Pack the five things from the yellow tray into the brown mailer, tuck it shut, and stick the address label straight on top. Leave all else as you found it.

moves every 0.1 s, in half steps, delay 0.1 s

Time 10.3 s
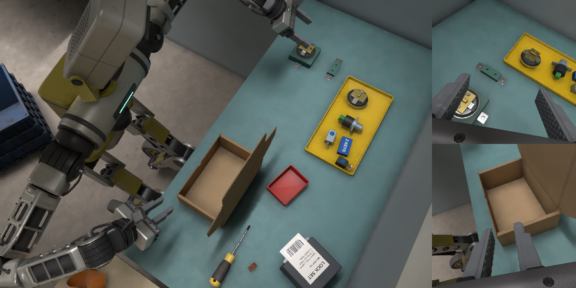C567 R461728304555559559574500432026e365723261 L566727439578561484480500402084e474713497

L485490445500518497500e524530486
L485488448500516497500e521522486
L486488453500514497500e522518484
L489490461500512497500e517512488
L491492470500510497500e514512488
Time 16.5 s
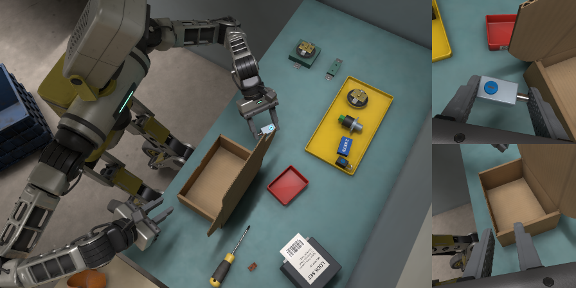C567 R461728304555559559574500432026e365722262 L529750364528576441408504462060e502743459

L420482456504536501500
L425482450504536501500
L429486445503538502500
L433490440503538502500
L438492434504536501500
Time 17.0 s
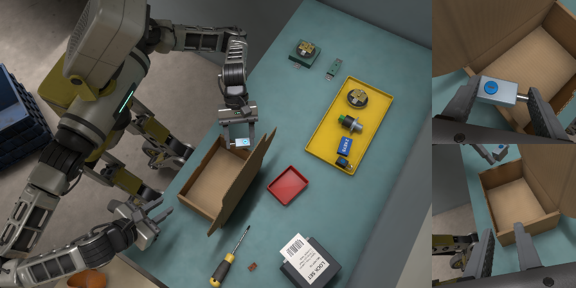C567 R461728304555559559574500432026e365722262 L509745351505578438400503496060e507741448

L442494432504536501500
L444496431504536501500
L446500430502536501500
L448502430502536501500
L450506431503536502500
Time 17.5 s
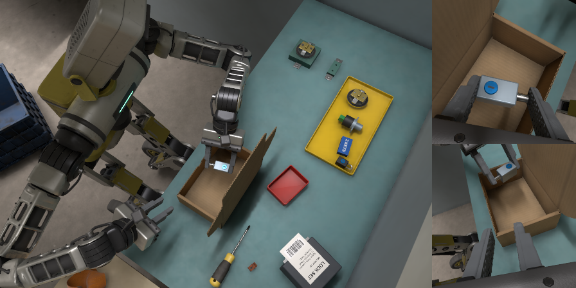C567 R461728304555559559574500432026e365722262 L493745332484581443405502530060e509739426

L452512432504536501500
L456518436503534500500
L468524450502522501500
L482526468500510500500
L491518485
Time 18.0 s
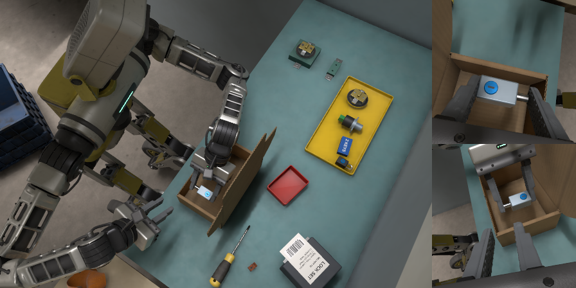C567 R461728304555559559574500432026e365722262 L482750316469582452416500554060e506737407

hold
hold
hold
L502518501
L500542500
L500564500
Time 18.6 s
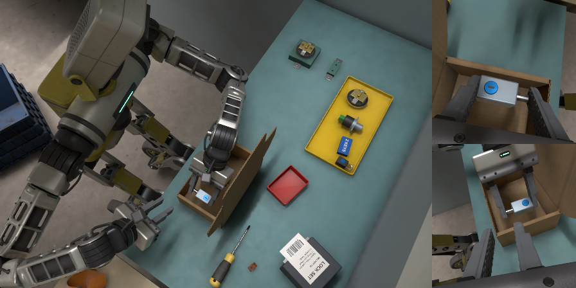C567 R461728304555559559574500432026e365722262 L481752315469582452416500555060e505739406

L500572500e487544513
L500564500
L500550500
L502536501
L500528500
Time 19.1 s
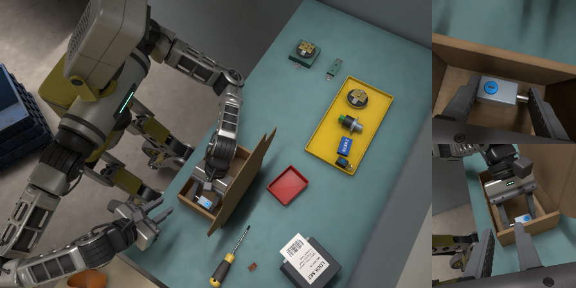C567 R461728304555559559574500432026e365723261 L481769315469582452416500555060e502748409

L500514500
hold
hold
L500500500500500500510
hold
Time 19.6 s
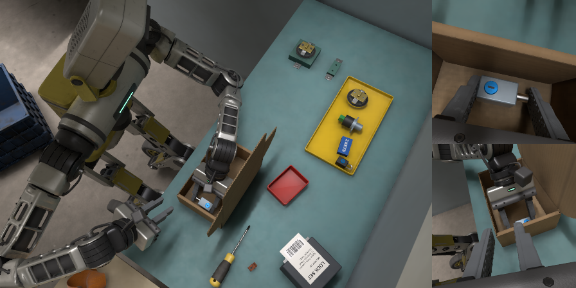C567 R461728304555559559574500432026e365723261 L481773315469582452416500555060e502750410

hold
hold
L500486500
L500462500
L500436500
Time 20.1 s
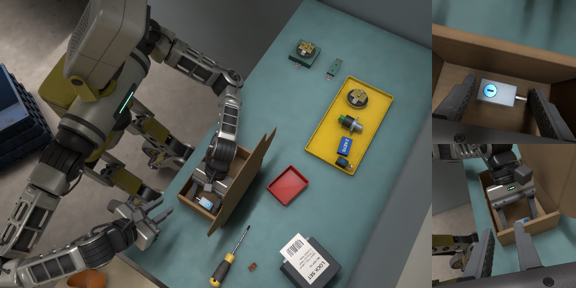C567 R461728304555559559574500432026e365723261 L481771315469582452416500555070e502749410

L500420500
L506414512
L517414533
L533430556500492500500
L546456571499480502500
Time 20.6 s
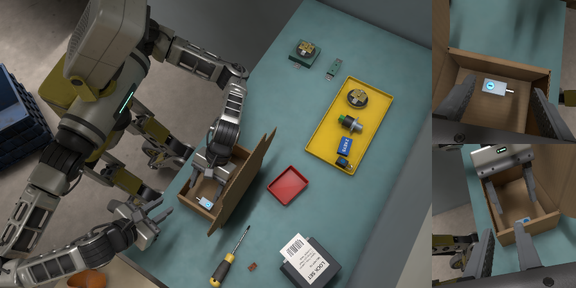C567 R461728304555559559574500432026e365723261 L484749320469582452416500554070e506739409

L553480579499470502500e515508582
L556494581498464499500e507516589
L559502581498462499500
L561506581497462500500
L564510577499462502500
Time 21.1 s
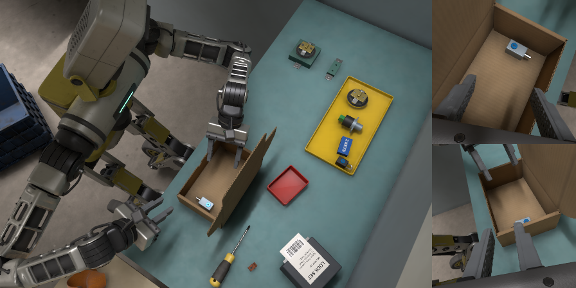C567 R461728304555559560574500432026e365723261 L499745341485581443404501527070e509740430

L566512574500462500500
L573512569498462499500
L580512567498464499500
L584510558500464500500
L590510550500462500500
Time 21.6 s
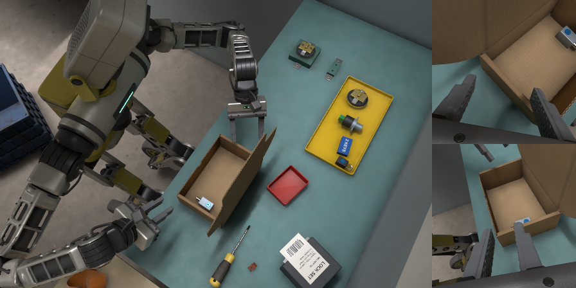C567 R461728304555559560574500432026e365723261 L518748361506580440400501492070e505741453

L596508536498462499500
L600508524498462499500
L603506511498462499500
L604502497498462499500
L602500486498462499500
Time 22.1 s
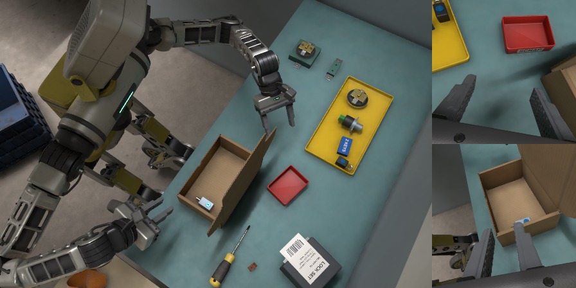C567 R461728304555559559574500432026e365723261 L545750368527579445410501457070e504740458

L600498476498462499500
L597500469498462499500
L597500464498462499500
L593504461498462499500
L590508459497464498500
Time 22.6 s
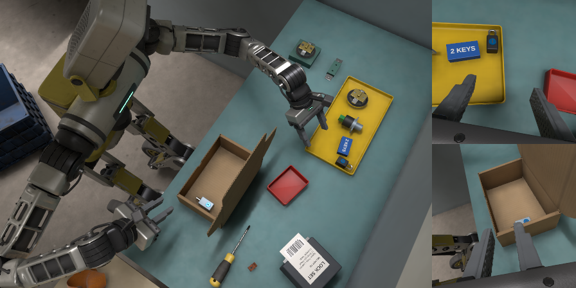C567 R461728304555559559574500432026e365723261 L572751361544579457430500429070e510737441

L576516460498474496500
L554522466500488497500
L530520478
L511510489
hold
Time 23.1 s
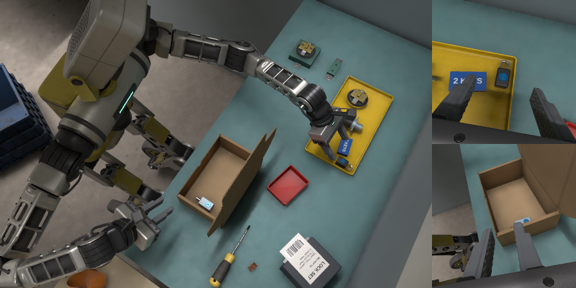C567 R461728304555559559574500432026e365723261 L587755353551578464442500419070e511732424

hold
L500500500
L500500500500500500463
hold
hold
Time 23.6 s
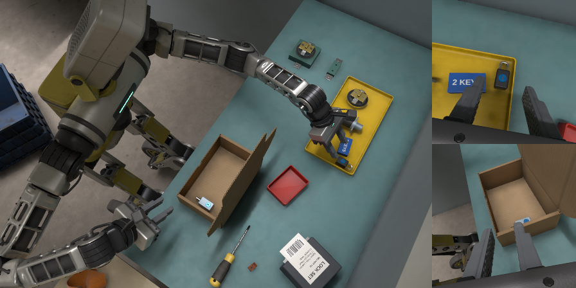C567 R461728304555559559574500432026e365723261 L587755353551578463442500419035e511732424

hold
L506510495
L518528486500498500500
L526546480
L528554476500498500500
